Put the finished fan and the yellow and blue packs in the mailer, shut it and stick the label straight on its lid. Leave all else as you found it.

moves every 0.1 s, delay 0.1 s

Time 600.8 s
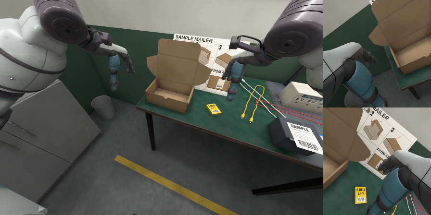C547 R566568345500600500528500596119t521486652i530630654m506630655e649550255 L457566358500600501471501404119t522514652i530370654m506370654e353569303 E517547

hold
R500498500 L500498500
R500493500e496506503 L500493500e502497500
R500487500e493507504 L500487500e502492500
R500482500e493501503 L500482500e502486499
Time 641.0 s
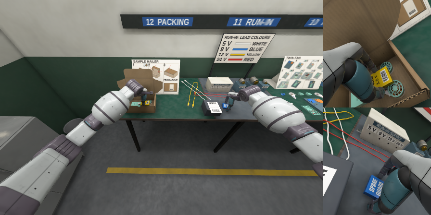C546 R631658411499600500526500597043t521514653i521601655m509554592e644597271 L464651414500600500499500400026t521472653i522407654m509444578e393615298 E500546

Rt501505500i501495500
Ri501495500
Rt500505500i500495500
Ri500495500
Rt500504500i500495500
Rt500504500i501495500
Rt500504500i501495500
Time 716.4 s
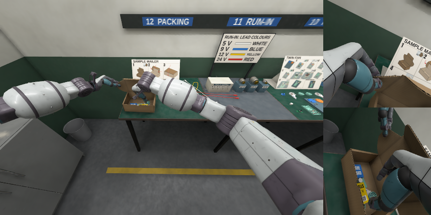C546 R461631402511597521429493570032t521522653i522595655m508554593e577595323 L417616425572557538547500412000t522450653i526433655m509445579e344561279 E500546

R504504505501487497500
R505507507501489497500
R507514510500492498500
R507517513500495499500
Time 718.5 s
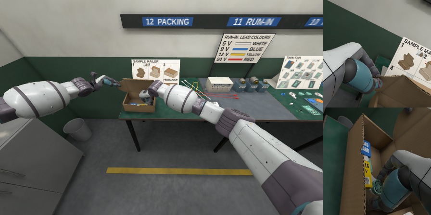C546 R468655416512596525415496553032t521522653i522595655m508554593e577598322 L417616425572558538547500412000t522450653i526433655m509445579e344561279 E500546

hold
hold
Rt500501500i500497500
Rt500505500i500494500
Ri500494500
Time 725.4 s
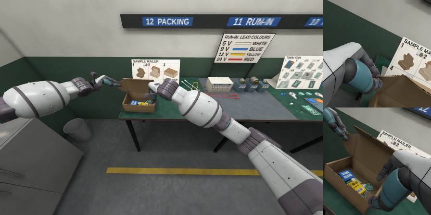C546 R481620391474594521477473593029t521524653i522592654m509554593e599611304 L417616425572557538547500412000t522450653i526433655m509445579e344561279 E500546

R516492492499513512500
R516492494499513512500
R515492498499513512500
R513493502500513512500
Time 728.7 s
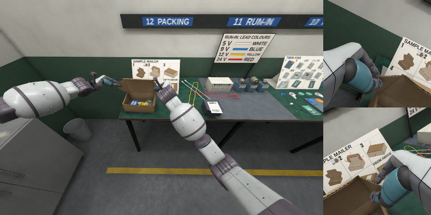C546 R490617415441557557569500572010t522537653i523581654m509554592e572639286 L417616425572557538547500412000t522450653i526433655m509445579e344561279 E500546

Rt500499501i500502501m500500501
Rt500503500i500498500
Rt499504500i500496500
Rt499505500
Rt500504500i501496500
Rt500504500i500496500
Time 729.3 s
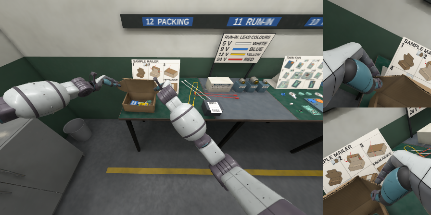C546 R490617415441557557569500572005t521541653i523578655m509554593e572639286 L417616425572557538547500412000t522450653i526433655m509445579e344561279 E500546

Rt500505500i500496500
Ri500496500
Rt500505500i500501500
Rt500505500
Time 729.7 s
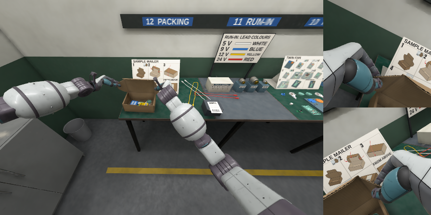C546 R491617415441557557569500572000t521545653i524574655m509554593e572639286 L417616425572557538547500412000t522450653i526433655m509445579e344561279 E500546

Rt500505500i500502500
Rt500502499i500497499
Rt501507497i502490498m500500497
Rt500501500i500498500m499500500
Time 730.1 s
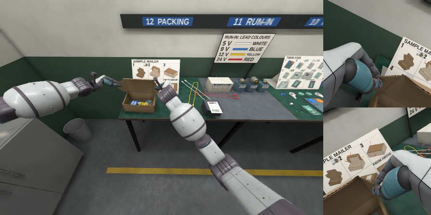C546 R490617415441557557569500572000t521551653i524575655m509554593e572639286 L417616425572557538547500412000t522450653i526433655m509445579e344561279 E500546

Rt500503499i500499499
Rt501510497i501494497m500500498
Rt502515494i502487495m501500496
hold
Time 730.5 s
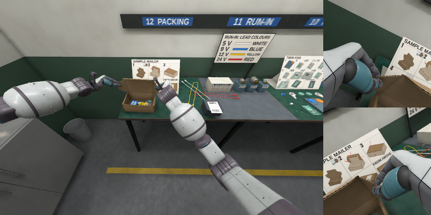C546 R491617415441557557569500572000t522553652i524573654m508554591e572639286 L417616425572557538547500412000t522450653i526433655m509445579e344561279 E500546

Rm500500496
Rt501512496m500500496
Ri502487496m500500496
Rm500500496
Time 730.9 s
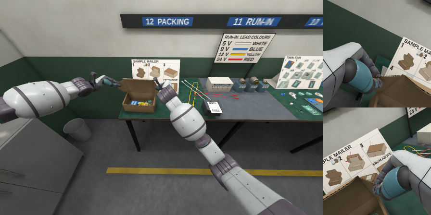C546 R491617415441557557569500572000t522554652i524573654m509555586e572639286 L417616425572557538547500412000t522450653i526433655m509445579e344561279 E500546

hold
Rm500500496 L501500499
R498501499500503500500e503497503 L503501496500494500500
R497501498501507500500e503495507 L505501494500488500500
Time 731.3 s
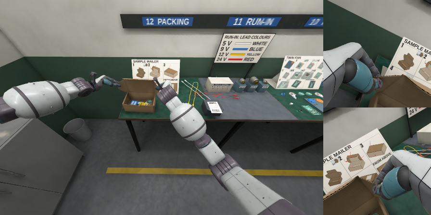C546 R491617415441557557569500572000t522554652i524573654m509555582e572639286 L417616425572557538547500412000t522450653i526433655m509445579e344561279 E500546

R497500497501509500500m500501498 L505501493501484500500
R496500497501509500500e493498505 L506500493502482500500
R495500497502511500500e495494508 L507501492503482500500
R495501497503513500500e487497507 L509501492503482499500
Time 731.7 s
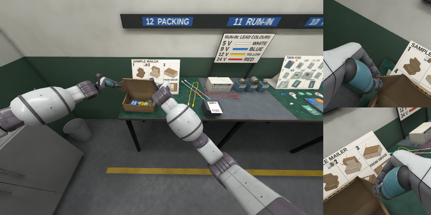C546 R490617414449556566579499562000t522554652i524573654m509556579e570637289 L419616423561557556567501426000t522450653i526433655m509445578e345575275 E500546

R491501495502513500500e476502503 L512501492503483499500
R486502494502512500500e471503501 L513502492502486500500
R482502493502510500500e472502500 L516502491502489500500
R479505492502507500500e474503499 L518504490503492499500
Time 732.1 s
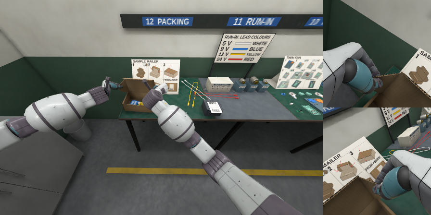C546 R487617413460553575588498548000t522554652i524573654m509556579e563637290 L422617420548554569581503441000t523450653i526433655m509445578e348581276 E500546

R484509490504504499500 L515508488505496499500
R491515486508502499500 L508513486507499500500e501513492
R494518485510500499500 L503517484509500500500e499513487
R495520485509499500500 L502518484510500499500e500520483
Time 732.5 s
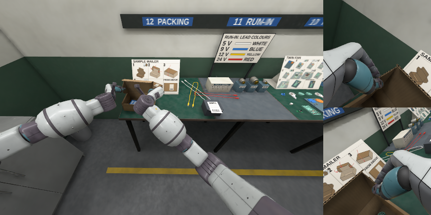C546 R482620409467548581591494540000t523553653i524574654m509556579e557640287 L427620415543549576585506448000t524452653i526433655m509445578e350587276 E500546

R496521487509498500500 L502519486510501499500e504527480
R497524489508498499500 L502521488509501499500e507532479
R497524491508499499500 L502521490509501499500e509533479
R498526491508499500500 L502522490509501499500e511533478
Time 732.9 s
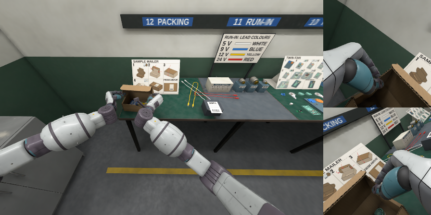C546 R481628403467535588591487539000t523553653i524574654m509556579e562645278 L426628409543536583586513450000t525452653i526432655m509445578e353601265 E500546

R498518494506499500500 L501516493506501499500t502484495i502517493e509523483
R499509498 L502507497e504510493
R499505500 L502502499501501500500e501502499
hold
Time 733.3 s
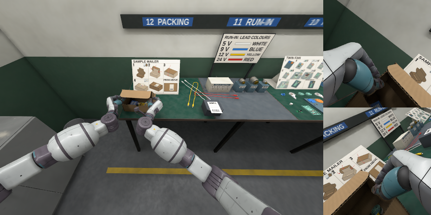C546 R480633401468528590591484538000t523553653i524574654m509556579e563646276 L426633407544529585586516451000t525453654i525432655m509445578e355608261 E500546

Rt498513495
Lt501485495i502515494
Lt501493498i501507498
Lt501500500i501500500
Lt500501500i500499500
Lt500501500
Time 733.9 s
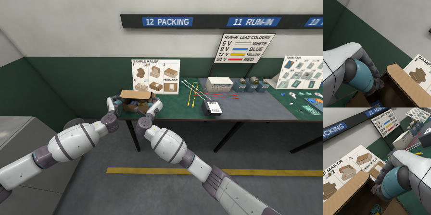C546 R480633401468528590591484538000t523553653i524574654m509556579e563646275 L427633407544529585585516451000t525453654i525430655m509445578e355608261 E500546

Lt500501500
Lt500502500i500499500
Lt500505499i500495499m500500502
Lt498508500i499491499
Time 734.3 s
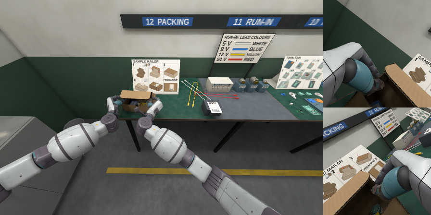C546 R480633401467528590591484538000t523552653i524573654m509556579e563646275 L427633406544529585585516450000t525456654i524427655m509445579e355608261 E500546

Lt498510500i499487499m500501509
Lt497511500i498488500m500501506
Lt498511499i498490500m500501509
Lt499511499i499492500m500500507
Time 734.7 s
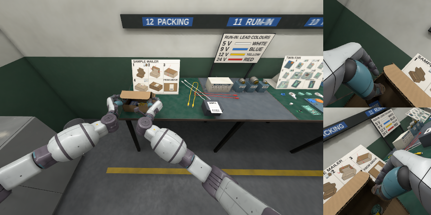C546 R480633401467528590591484538000t523552653i524573654m509556579e563646275 L427633407544529585585516450019t522469653i522413654m509446587e355608261 E500546

Lt499511500i499491500m500501504
Lt500511500i500490500m500499502
Lt500512500i499489500
Lt500512500i500489500m500499501
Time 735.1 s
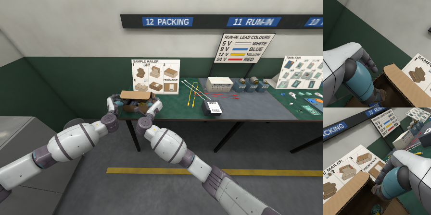C546 R480633401467528590591484538000t523552653i524573654m509556579e563646275 L427633406544529585585516450036t521480653i522403654m509446592e355608261 E500546

Lt500512500i500489500m500500501
Lt500511500i500489500
Lt500510500i500491500
hold
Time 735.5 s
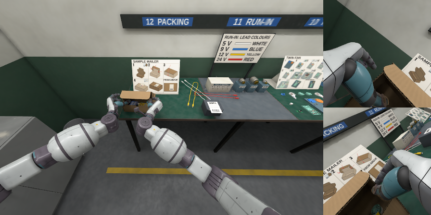C546 R480633401467528590591484538000t523552653i524573654m509556579e563646275 L427633406544529585585516450060t521496653i521387655m509446593e355608261 E500546

hold
Rt497514494 Li500499500
hold
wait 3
L497498494e498502493
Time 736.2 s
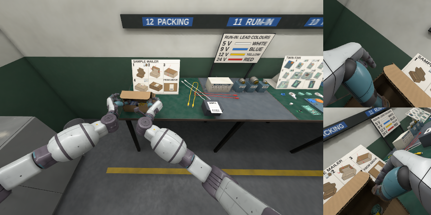C546 R480633401467528590591484538000t522552653i524573654m509556579e563646275 L427633406544529585585516450065t521500653i521384655m509446593e355608261 E500546

L493495486e495503483
L486491482498502500500e490499476
L480488484496504501500e484491473
L478488496493508501500e481481483
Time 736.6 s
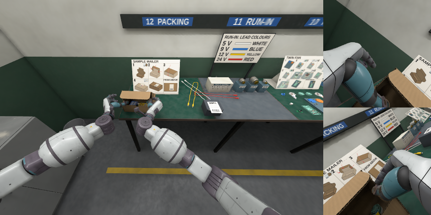C546 R480633401467528590591484538000t522552653i524573654m509556579e563646275 L423630401546531583584515448065t521500653i521384655m509446593e352608255 E500546

L478487512489512502500e478465499
L477487521487513502500e477452512
L476487522486514502500e479448516
L479489519486513502500e485457515
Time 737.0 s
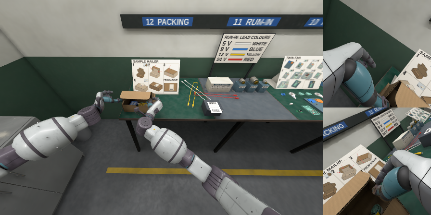C546 R480634401467528590591484538000t522552653i524573654m509556579e563647275 L413625406559547566572507431065t521500653i521384655m509446593e342590254 E500546

L483489517488512502500e491466515
L487491517489511502500e495471517
L494492518489511502500e500476522
L502493518489511502500e504480526
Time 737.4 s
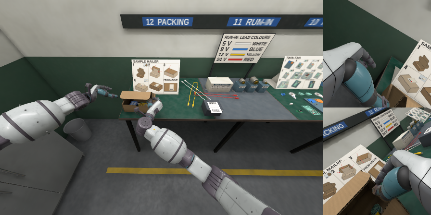C546 R480634401467528590591484538000t522552653i524573654m509556579e563647275 L408622412566556549561497421065t521500653i521384655m509446593e339580260 E500546

L508494519488512502500e508482532
L513495521487513502500
L516495522486514503500
L517495522486514503500
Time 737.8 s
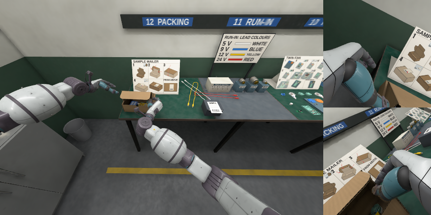C546 R480634401468528590591484538000t522552653i524573654m509556579e563647275 L413620420572566522544481412065t521500653i521384655m509446593e345572277 E500546

L518495522486514502500
L518496522487514502500
L518496522487514503500
L518497521487514503500
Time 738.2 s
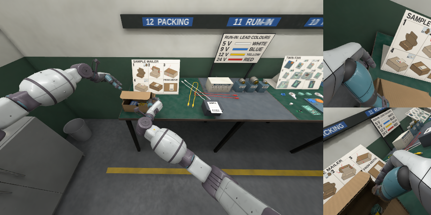C546 R480634401468528590591484538000t522552653i524573654m509556579e563647275 L420619427572569496528466410065t521500653i521384655m509446593e355572291 E500546

L522500517487514503500
L527505512487513503500
L532509507487513503500
L535513503487514503500
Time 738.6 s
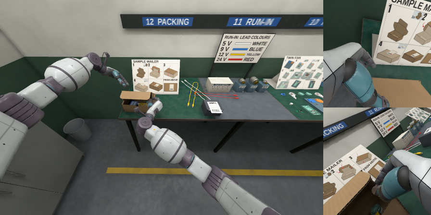C546 R480634401468528590591484538000t522552653i524573654m509556579e563647275 L430620432566568468511449414065t521500653i521384655m509446593e374570311 E500546

L537516501487514503500
L537516501487513503500
L532518499490510503500
L525520498494507503500
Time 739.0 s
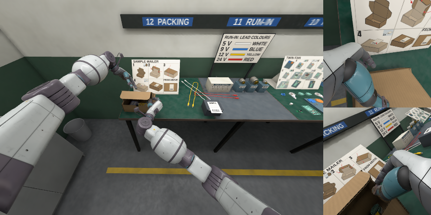C546 R480634401467528590591484538000t522552653i524573654m509556579e562647275 L447627431555560442495433426065t521500653i521384655m509446593e406567330 E500546

L515522497497504502500
L510518498
L505513499
hold
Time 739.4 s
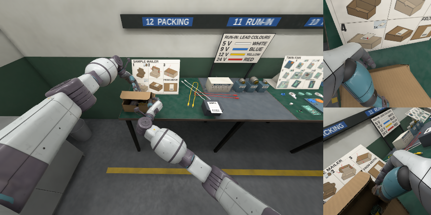C546 R480634401467529590591484538000t521552653i524573654m509556579e563647275 L452634430552559438493431428066t522501653i521384655m509446593e415568332 E500546

hold
Rt499514495i502489496 Lt500497500
Rt499506498i501495499
Rt500499500i500501500
Lt500497501
Lt499496501
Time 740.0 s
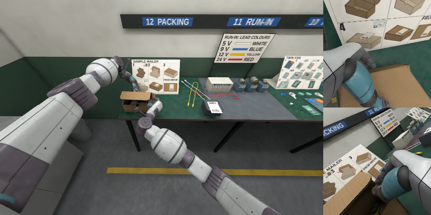C546 R480634401467529590591484538000t521550653i524574654m509556579e563647275 L452634430552559438493430429066t522501653i521384655m509446593e416569332 E500546

Rt500500499i500501500
Rt500499500i500502500
Rt500493500i499506500m500500502
Rt500487500i499509500
Rt500489500m500499508 Lt499497500
Ri499502501m500499505
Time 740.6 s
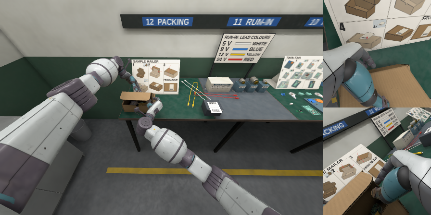C546 R480634401467529590591484539007t521541653i523582654m509555581e563646275 L452634430552559438494430428065t522500653i521384655m509446593e415569332 E500546

Ri500499501m500499509
Ri500497500m500498505
Ri500497500m500499505 Lt498498500
Ri500497500m500500503
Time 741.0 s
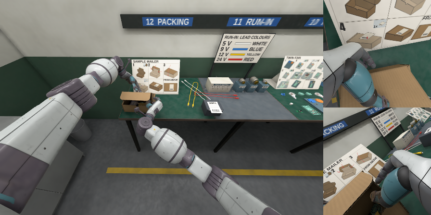C546 R480634401467529590591484539010t521537653i523583655m509553590e563646275 L452634430552559438494430428064t522499653i521384655m509446593e415569332 E500546

R503499494
R508497486m500501502
R512496478500499499500
R514494471499499497500e522504485
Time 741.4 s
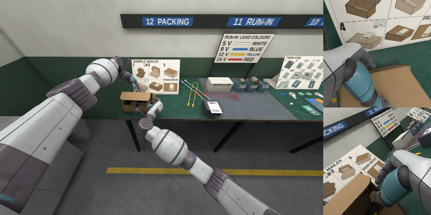C546 R482633397467529590591484539009t521537653i523580655m509554593e567648271 L452634430552559438494430428064t522499653i521384655m509446593e415569332 E500546

R512493468497497493500e526502488 Lt498499500
R508491468495494488500e528499491
R505490468493493486500e527496494
R504489469493492485500e525494498 Lt498500500
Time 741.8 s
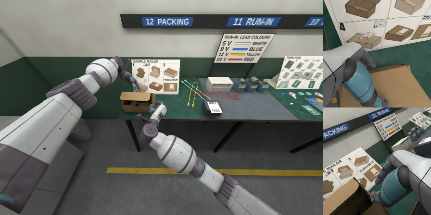C546 R487630382466539586585475546009t521537653i523580655m509554593e578648267 L452634430552559438494430428063t521499653i521384655m509446593e415569332 E500546

R501491473493492484500e521494501 L499501498500499500500e490500497
R496493479493492485500e514493506 L498501495t500501500
R489494486493492485500e506492512 L498500493500499500500
R484497492494493485500e498493516 L498502493
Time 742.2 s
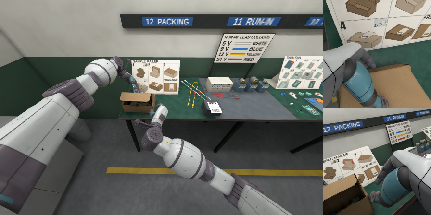C546 R486627371466555577572463558009t521537653i523580655m509554593e584645269 L451634429552559438495430428063t520499653i521384655m509446593e409569330 E500546

R480497498494493486500e492493520 L498501495501499499500t501501500
R478498501493493487500e488492522
R477499502493493487500e486491523 L500500500500499500500
R476499502493493486500e484491523 Lt499501500
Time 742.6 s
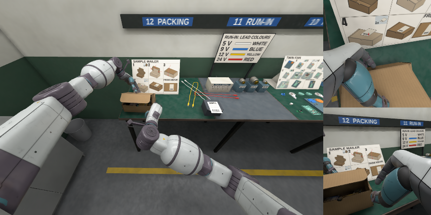C546 R478627370472568568557455569009t521537653i523580655m509554593e580642278 L451634427553559439495431428064t522499653i521384655m509446593e406570329 E500546

R477499502493493486500e483490523
R476499502493492486500e483489523
R476499502494492487500e482489522 Lt499500500
R476499502494493487500e480488522
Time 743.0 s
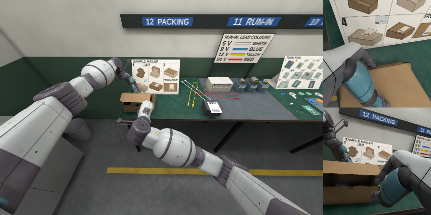C546 R469627370480578559541452578009t521537653i523580655m509554593e574638286 L451634427553559439496430428065t522500653i521384655m509446593e406570329 E500546

R476500502493493487500e479487522 Lt498500499
R476499502493493486500
R476499502494493486500
R476499502494493487500
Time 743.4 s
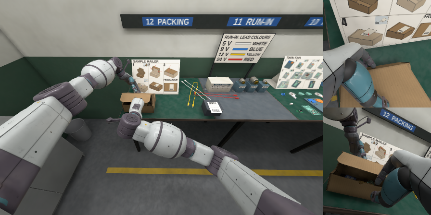C546 R459627371491586550522453585009t521537653i523580655m509554593e565633295 L451634427553559439496430428065t521500653i521384655m509446593e406570329 E500546

R481499502494494490500e482487516
R486499501496496493500
R492500500498498496500 Lt499499501
hold
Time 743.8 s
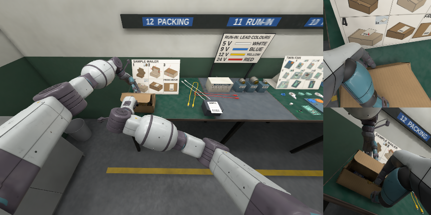C546 R450627371502590543507457590009t521537653i523580655m509554593e555627302 L451634427553559439496430428065t521501653i521384655m509446593e406570329 E500546

R500500500
Lt499499500
Rt500499500i500499500 Lt499499500
Rt500503500i500496500
Ri501495500 Lt499499500
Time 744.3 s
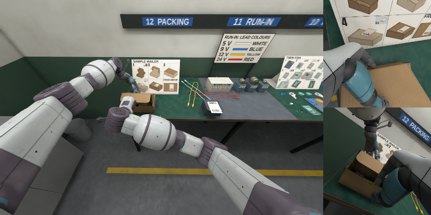C546 R450627371502591542506458590009t521537653i523579655m509554593e555627302 L451634427553559439496430429065t521500653i521384655m509446593e406570329 E500546

Rt500504500i501494500
Rt500503500i501495500
Rt500503500i500495500
Rt500503500i500495500 Lt500499500
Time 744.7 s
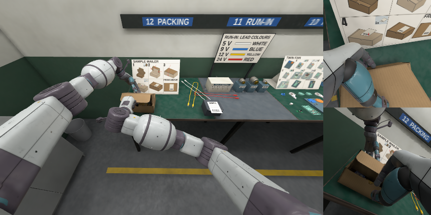C546 R450627371502591542506458590002t521541653i524572655m509554593e555627302 L451634427553559439496430428065t521500653i521384655m509446593e406570329 E500546

Rt500503500i501495500
Rt500503501i501494500
Rt500503501
Rt500504500
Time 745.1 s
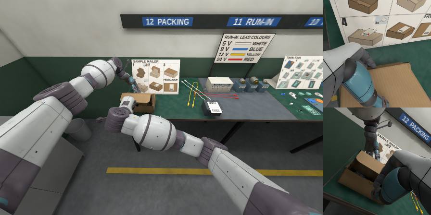C546 R450627371502591542506458590000t522544653i525566655m509554593e555627302 L451634427553559439496430428065t521500653i521384655m509446593e406570329 E500546

R499501505t500506500
R498503512t500504499i500497499 Lt500498500
R497505517t500508497i501492497m500500497
R496505518t500506498i501494498m500499496
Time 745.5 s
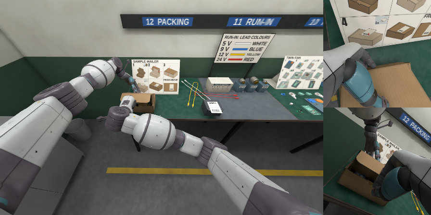C546 R449628374503591542506458590000t522548654i525565655m509554593e554627303 L451634427553559439496430428064t521500653i521384655m509446593e406570329 E500546

R497509516t500504499i500497499m500499496e499496504
R499514513m500500496 Lt500499500
R500518511m500500497
R501519509i501496499m500501497
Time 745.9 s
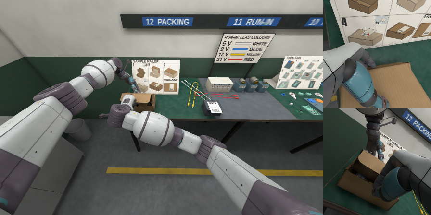C546 R448633381503591542506458590000t521548653i525565655m509554588e554626303 L451634427553559439496430428064t521500653i521384655m509446593e406570329 E500546

R501515509498499500500
R501510510496499500500i501497499
R500504509494500501500t500503499
R501501507493500501500 L500501500
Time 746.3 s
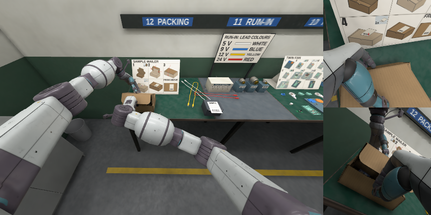C546 R448638384503592540506460592000t521548653i525564655m509554585e554627303 L451634427553559439496430428064t522499653i521384655m509446593e406570329 E500546

R501499505492500501500e497494506 Lt499500500
R501499504492500501500
R501498504492500501500
R500499503492500500500
